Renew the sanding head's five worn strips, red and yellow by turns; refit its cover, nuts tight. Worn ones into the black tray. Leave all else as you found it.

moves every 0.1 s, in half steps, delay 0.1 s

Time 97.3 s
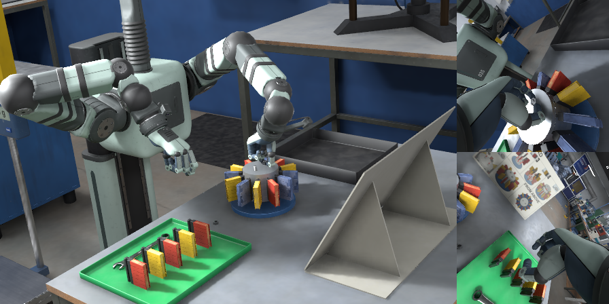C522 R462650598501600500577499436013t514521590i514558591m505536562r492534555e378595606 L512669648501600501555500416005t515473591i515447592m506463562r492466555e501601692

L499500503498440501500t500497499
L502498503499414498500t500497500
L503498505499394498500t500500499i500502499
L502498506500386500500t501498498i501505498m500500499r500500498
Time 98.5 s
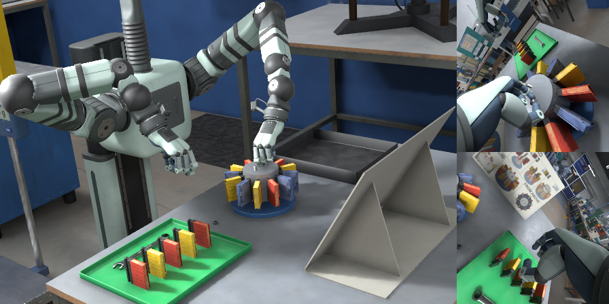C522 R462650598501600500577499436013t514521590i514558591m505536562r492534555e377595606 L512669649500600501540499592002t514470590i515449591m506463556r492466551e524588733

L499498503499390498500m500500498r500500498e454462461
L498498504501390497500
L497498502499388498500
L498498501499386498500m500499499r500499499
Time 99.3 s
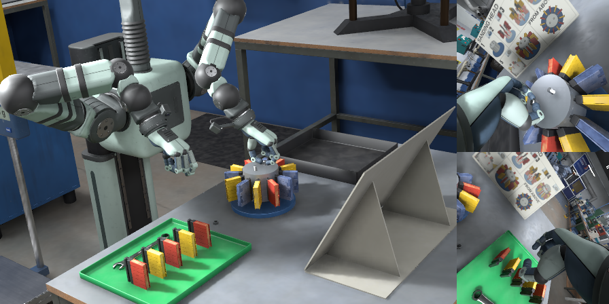C522 R462650598501600500577499436013t514521590i514558591m505536562r492534555e378595606 L512669648500600501406500535002t514471590i515450591m506462553r492465548e495578707

L498498504498458501500
L498498504500476500500
hold
hold
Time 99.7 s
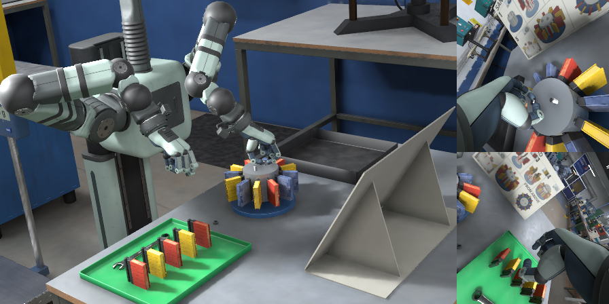C522 R462650598501600500577499436013t514521590i514558591m505536562r492534555e378595606 L511669648500600500400500501002t514470590i515449592m506462553r492464547e489581700

L499498503500502500500t501496498i501505497
L499498503500506500500t500499499i500502499
L499498503500524500500t500501500i500499500
L499498503500548500500e532486532
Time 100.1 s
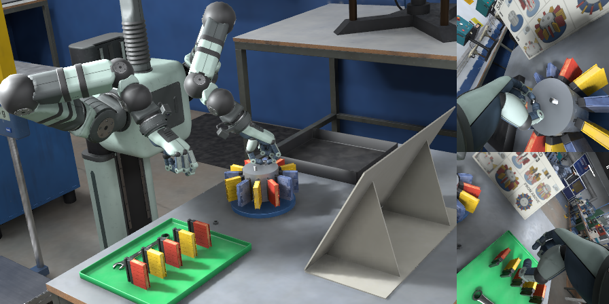C522 R462650598501600500577499436013t514521590i514558591m505536562r492534555e378595606 L511669648501600500400501502003t514471590i515449592m506462553r492464547e489581700

L500500504501580502500t500501500i500499500
L500500504501604502500t500501500
L500500504500610500500t500504500i500498499
L500500504500608500500t500507501i500495499m500501503r500501502
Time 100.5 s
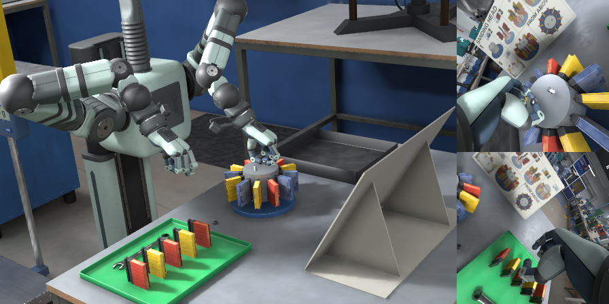C522 R462650598501600500577499436013t514521590i514558591m505536562r492534555e378595606 L511669648500600501416500554005t514472590i515447592m506462553r492464547e499577712

L502500503501608502500t500505500i499495499m500500505r500501504e579520590
L504500502499612503500i500498500m500500505r500500505
L501498502499614503500m500500505r500501505
L504498502499616503500i500501500m500501504r500501504
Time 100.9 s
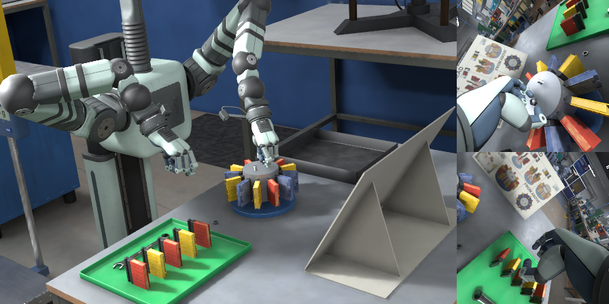C522 R462650598501600500577499436013t514521590i514558591m505536562r492534555e378595606 L512669649500600501481499598013t514478590i514442591m506463557r492465550e516581730

L503498501501618502500m500501504r500501503
L503500501500618500500
L500500500498618501500r500500501
L500498500501618502500
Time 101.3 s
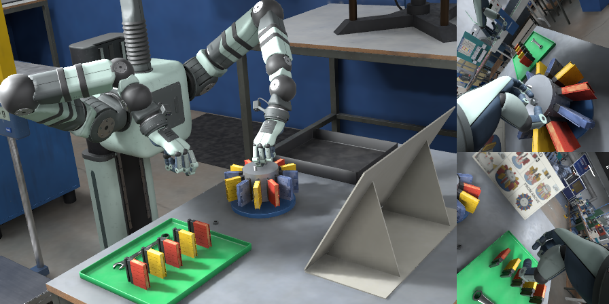C522 R462650598501600500577499436013t514521590i514558591m505536562r492534555e378595606 L512669649501600500563499578012t514478590i514443591m506464562r492466555e523588730

L498498501501618502500
L497498502501618502500
L497500502501616502500
L497500502500616500500
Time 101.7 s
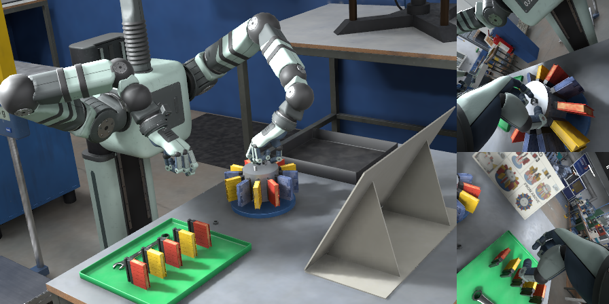C522 R462650598501600500577499436013t514521590i514558591m505536562r492534555e378595606 L512669648500600500600500501012t514478590i514443591m506464562r492466555e517594711

L498500504500616500500
L498498504502616499500
L498498504502594499500
L498498504502560499500e462508470
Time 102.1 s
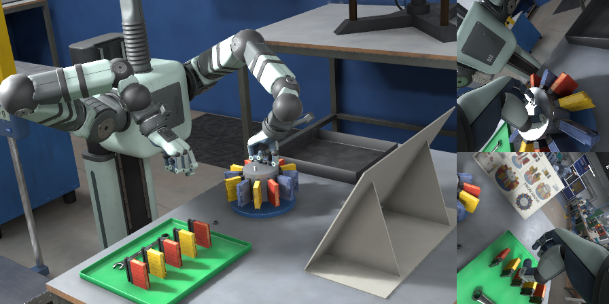C522 R462650598501600500577499436013t514521590i514558591m505536562r492534555e378595606 L512669648500600500565500424012t514478590i514443591m506464562r492466555e505601694

L500498504500530500500
L500500504500510500500
hold
hold
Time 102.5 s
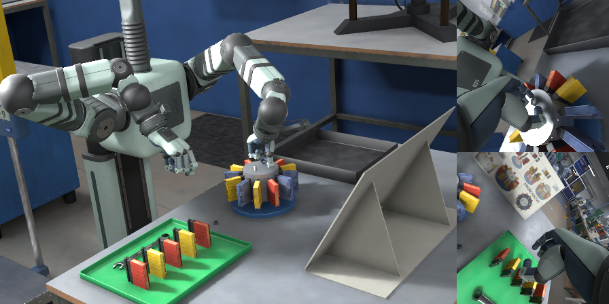C522 R462650598501600500577499436013t514521590i514558591m505536562r492534555e378595606 L512669648500600500540500408012t514478590i514443591m506464562r492466555e500601690

L499498503500496500500
L499498503500492500500t500496500i500504500
L502498503500490500500t500495500
L502500503500490500500i500505500
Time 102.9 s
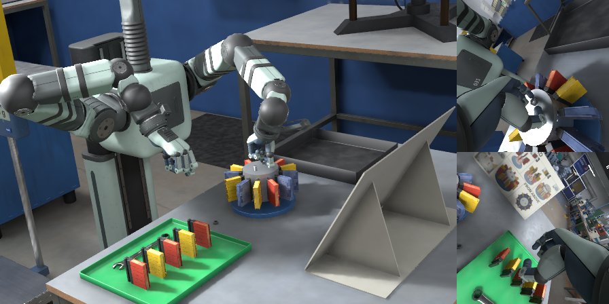C522 R462650598501600500577499436013t514521590i514558591m505536562r492534555e378595606 L512669648500600501542500409011t514477590i514444591m506464562r492466555e500602690

L499500503500488500500i500505500
L498498504498484501500i500499500
L499498503497468499500t500499500i500499500
L501500502499446498500t500498500
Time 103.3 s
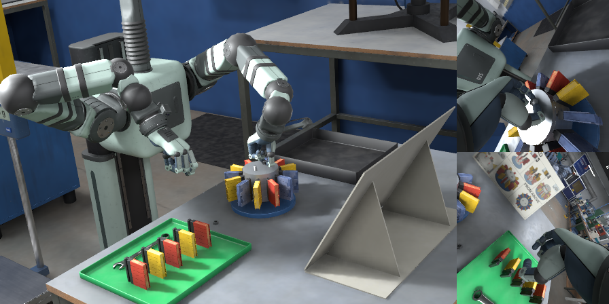C522 R462650598501600500577499436013t514521590i514558591m505536562r492534555e378595606 L512669648500600500551500414005t514473590i515448592m506464562r492466555e502602692

L502500503500416500500t500497500
L500500504500394500500t500497500
L502498506500386500500t500502500
L500496504497384499500t500500499i500504499m500500499
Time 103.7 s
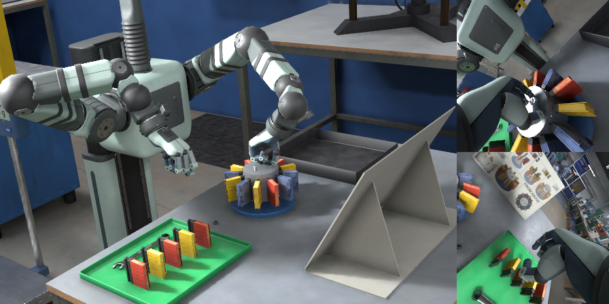C522 R462650598501600500577499436013t514521590i514558591m505536562r492534555e378595606 L512669648501600501590500456003t514471590i515446592m506464562r492466555e511599700

L500498504497382499500t501497498i501506497m500500498r500500498
L500498504499382498500t501495497i501507496m500500497e542476599
L500498504499382498500i501506497m500500497r500500497
L500498504499384498500t501495498i501505498m500500497
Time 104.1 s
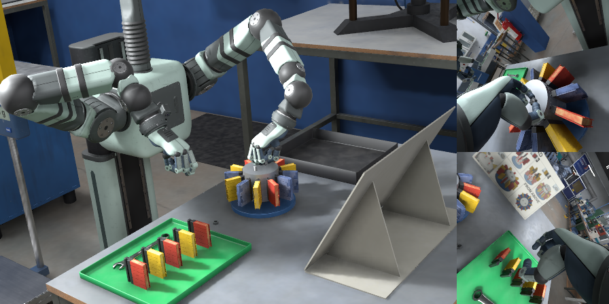C522 R462650598501600500577499436013t514521590i514558591m505536562r492534555e377595606 L512669648501600501591499542002t515470589i515448591m506464560r492466554e521591720

L499498503497384499500m500500497r500500498
L499498503497382499500r500500498
L499498503499384498500m500500497r500500498
L500498500499386498500r500500498
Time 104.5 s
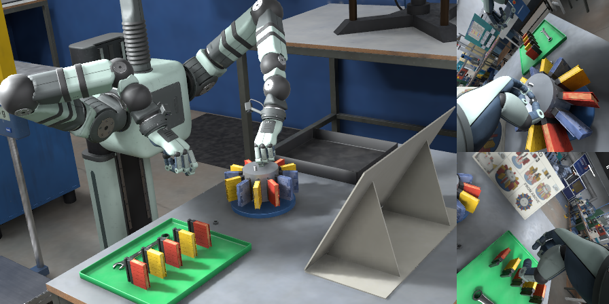C522 R462650598501600500577499436013t514521590i514558591m505536562r492534555e377595606 L512669649500600501527499596001t515470589i515448591m506464557r492466551e522586734

L500498500499388498500e446466445
L498498501497390499500m500499498r500499498
L498498501499390498500t500497499i500504499
L500498500499386498500
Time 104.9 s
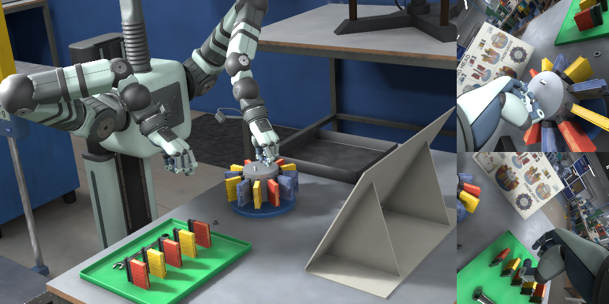C522 R462650598501600500577499436013t514521590i514558591m505536562r492534555e378595606 L512669649500600501447499585002t515470589i515448591m506463554r492466549e510578723

L500496500499394498500r500499499
L499498503499410498500t500495498i501504498e444522427
L499498503497430499500i501505497
L499498503497450499500
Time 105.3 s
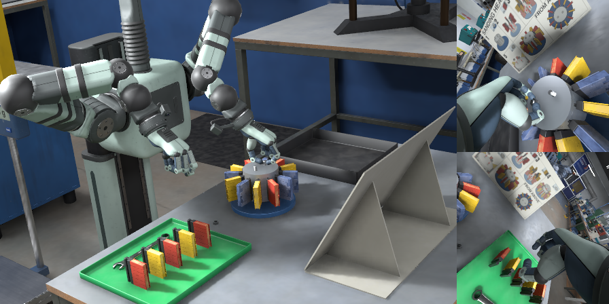C522 R462650598501600500577499436013t514521590i514558591m505536562r492534555e378595606 L511669648500600501403500525003t514471590i515449592m506463553r492464547e493579705

L499498503500472500500t501496498i501503498
hold
L499498503500498500500t501498499i500501499
Li500502499m500500501r500500501
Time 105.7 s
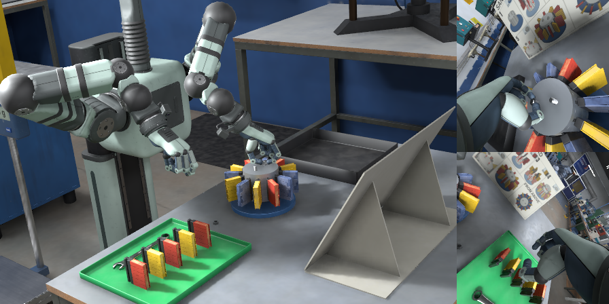C522 R462650598501600500577499436013t514521590i514558591m505536562r492534555e378595606 L511669648500600500400500501002t514470590i515449591m506463553r492464547e489581700

Lm500500502r500500502
Lt500499500i500501500m500500501r500500501
L499498503500502500500t499500500i501500500m500500499r500500499
L499498503500518500500t500501500
L500498504500540500500i500499500
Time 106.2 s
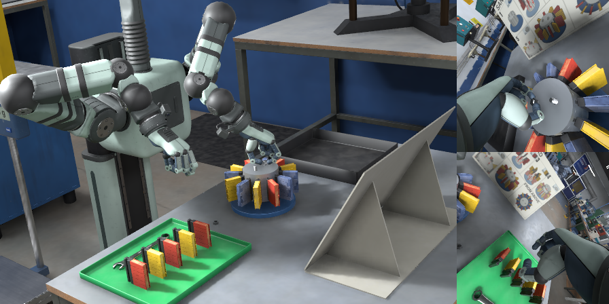C522 R462650598501600500577499436013t514521590i514558591m505536562r492534555e378595606 L511669648500600500400500503004t514471590i515448592m506463554r492464548e489581700

L502498503500570500500t500501500
L502500503501598502500t500502500i499497500
L502500506501610502500t500505501i500496499
L502500506500608500500t500504500e596510595
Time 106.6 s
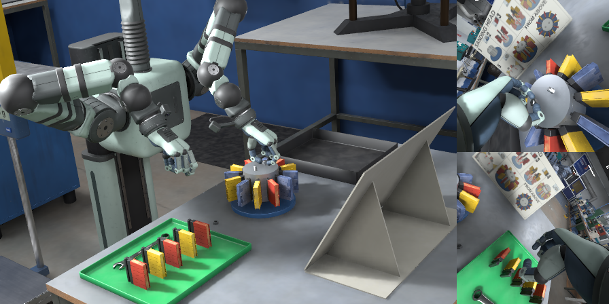C522 R462650598501600500577499436013t514521590i514558591m505536562r492534555e378595606 L512669648500600501418500557007t514473590i515446592m506463553r492464547e497577711

L502500503500608500500t500503500i500499500m500501503r500501502e583518589
L501500502499610503500t500502500m500500505r500501504
L501498502499614503500i499500500m500500505r500501505
L502500503501616502500m500500505r500501505
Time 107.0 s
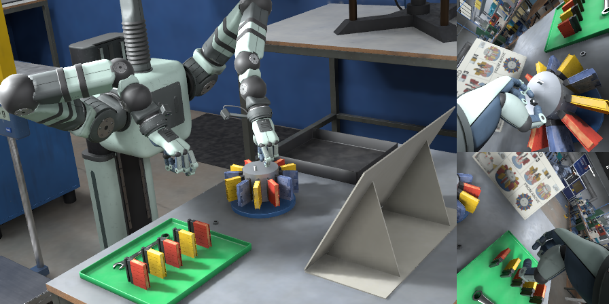C522 R462650598501600500577499436013t514521590i514558591m505536562r492534555e378595606 L512669649500600501485499599011t514477590i515444592m506463557r492465550e515580729

L503500501501618502500m500500504r500501504
L502498499501618502500
L500498500499618503500m499500502
L498500501499618503500r500500501
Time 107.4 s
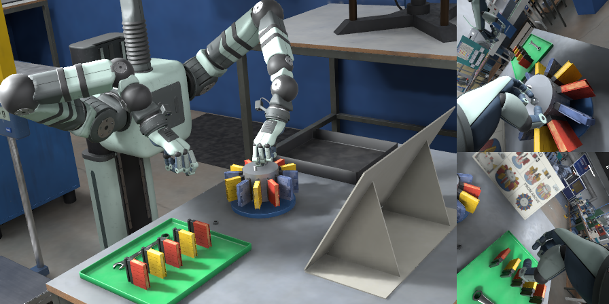C522 R462650598501600500577499436013t514521590i514558591m505536562r492534555e378595606 L512669648501600500566499575012t514477591i514443591m506463561r492467555e523588730

L499500503501618502500m500500501
L498498501500618500500
L498498501500618500500
L497500502503616501500
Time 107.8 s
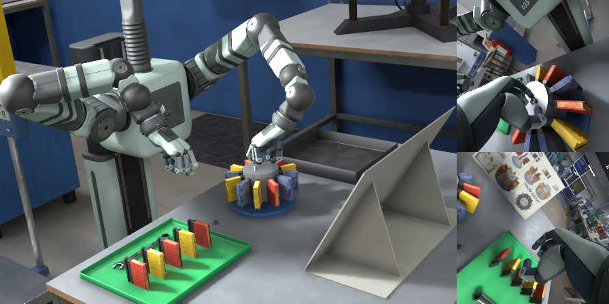C522 R462650598501600500577499436013t514521590i514558591m505536562r492534555e378595606 L513669648500600499600500497012t514478591i514443591m505463562r492467555e518594712

L497500502503616501500
L498498504500616500500
L498498504500602500500
L498498504502570499500
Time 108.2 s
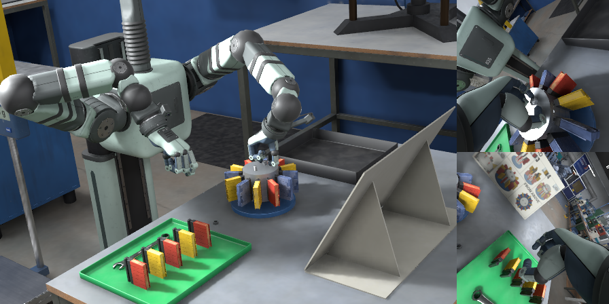C522 R462650598501600500577499436013t514521590i514558591m505536562r492534555e378595606 L512669648500600500562500422012t514478591i514443591m505463562r492467555e506601695

L498500504502538499500
L500500504500516500500
hold
hold
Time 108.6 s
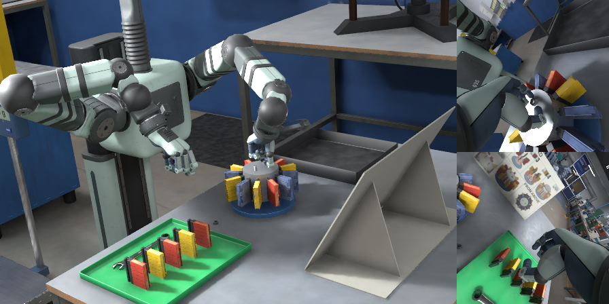C522 R462650598501600500577499436013t514521590i514558591m505536562r492534555e378595606 L512669648500600500540500408012t514478591i514443591m505463562r492467555e500602690

hold
L498498504500498500500t500497500i500503500
Lt500495500i500505500
L499500503500498500500
L499500503500496500500i500505500
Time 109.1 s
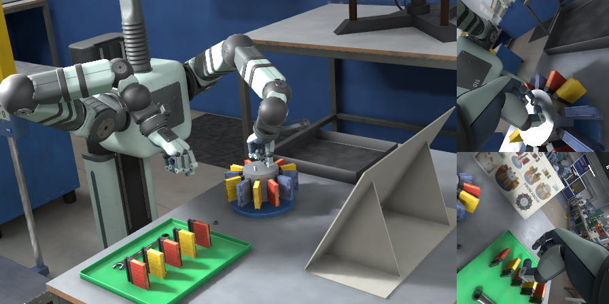C522 R462650598501600500577499436013t514521590i514558591m505536562r492534555e378595606 L512669648500600500540500409007t514474591i515447591m505463562r492467555e500602690

L499500503500492500500i500500501
L499498503500484500500t500499500i500499500
L499498503500466500500t500498500
L500500504497446499500t500497500
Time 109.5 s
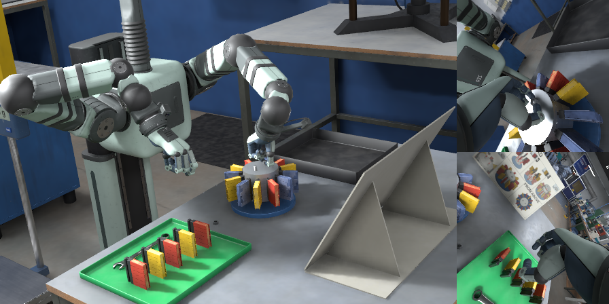C522 R462650598501600500577499436013t514521590i514558591m505536562r492534555e378595606 L512669648500600501549500413005t514472591i515447592m505463562r492467555e501602691

L500500504497422499500t500497500
L500498504500404500500t500500499i500502499
L502498506500396500500t501498498i501505498m500500498r500500499
L500498504499394498500t501496497i501507497m500500497r500500497
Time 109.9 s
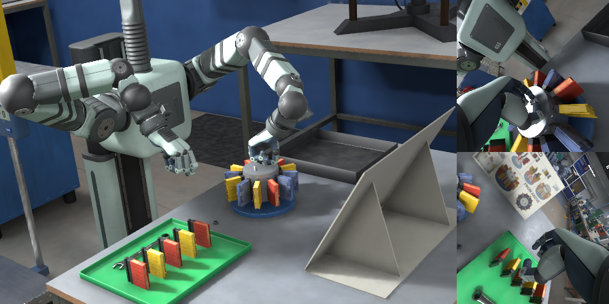C522 R462650598501600500577499436013t514521590i514558591m505536562r492534555e378595606 L512669648500600501590500457004t514471591i515447591m505463562r492467555e510599699

L500496504497396499500t501495497
L502496503497396499500t501495498m500500497r500500497e543474589
L502498503500394500500t501496498r500500498
L500498504499394498500t501496498i501505498m500500497r500500498
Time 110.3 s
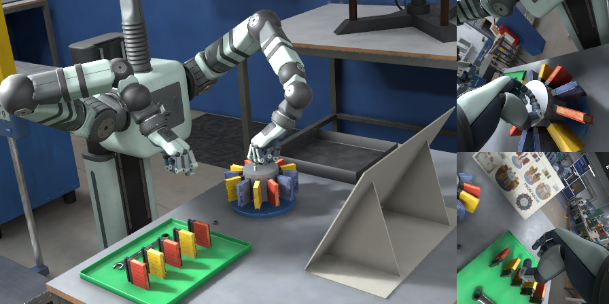C522 R462650598501600500577499436013t514521590i514558591m505536562r492534555e377595606 L512669648501600501594499534002t514470590i515449591m506463559r492466552e520592716

L500498504497394499500r500500498
L500496504497394499500m500500497r500500498
L499498503499394498500r500500498
L499498503499394498500m500500498r500499498
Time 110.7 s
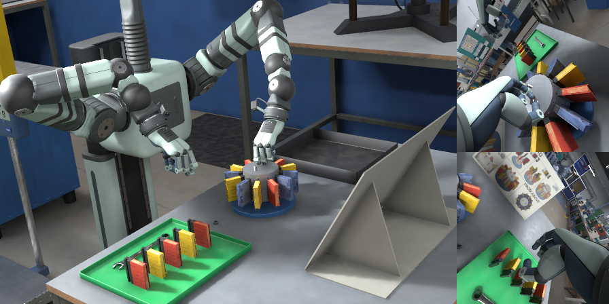C522 R462650598501600500577499436013t514521590i514558591m505536562r492534555e377595606 L512669649500600501541499591002t515470589i515448591m506463555r492466549e523587732

L499498503499394498500m500500498
L499498503499394498500m500499498e446464456
L499498503499394498500r499499499
L499498503499392498500t500497499
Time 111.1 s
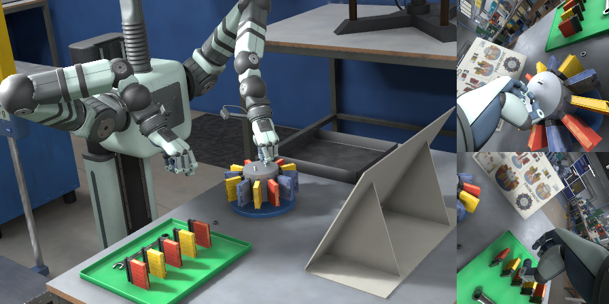C522 R462650598501600500577499436013t514521590i514558591m505536562r492534555e378595606 L512669649500600501465499593002t515470589i515449591m506462553r492465548e514579729

L498498501499392498500t500499500i500503499r500499499
L498498501497394499500i500502499m500500501r500499501
L499498503497406499500m500501502r500500502
L499498503499420498500
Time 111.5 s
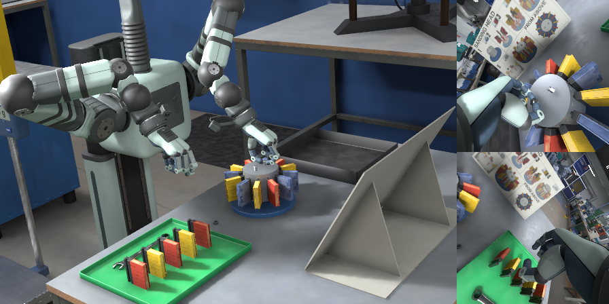C522 R462650598501600500577499436013t514521590i514558591m505536562r492534555e378595606 L511669648500600500409500542003t514471590i515449591m506462553r491464548e496576711

L499498503499438498500m500500502e469526451
L499498503499456498500e490526466
L499498503500478500500m500500501r500500501
hold
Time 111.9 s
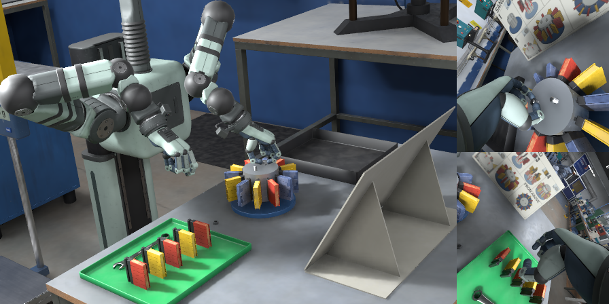C522 R462650598501600500577499436013t514521590i514558591m505536562r492534555e378595606 L511669648501600500400501502003t514471590i515448591m506463555r491465549e488581701

hold
hold
L499498503500504500500t500499500i500501500
L499498503500524500500t500501500i500499500
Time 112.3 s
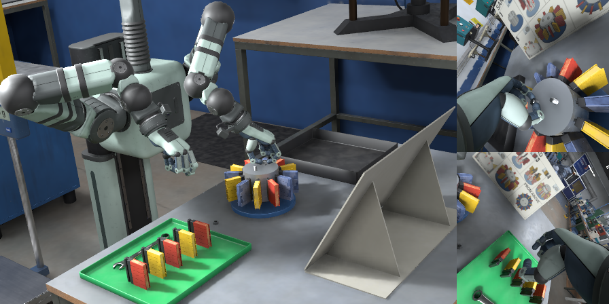C522 R462650598501600500577499436013t514521590i514558591m505536562r492534555e378595606 L511668648500600500400500502003t514471590i515448591m506463556r491465550e488581700

L500498504500548500500
L500498504500578500500t500501500i500499500
L502500503501604502500t500502500i500499500
L500500504501612502500t500504501i500497500
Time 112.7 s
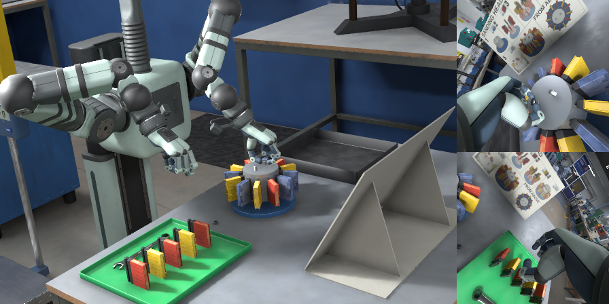C522 R462650598501600500577499436013t514521590i514558591m505536562r492534555e378595606 L511668648501600501410500545005t514472590i515447592m506463556r491465550e493577708

L500500504499608503500t500505500i500496499
L502500503499608503500m500500501e583520585
L502500503499612503500i500499500m500500504r500501503
L501498502498614501500m500500505r500501504
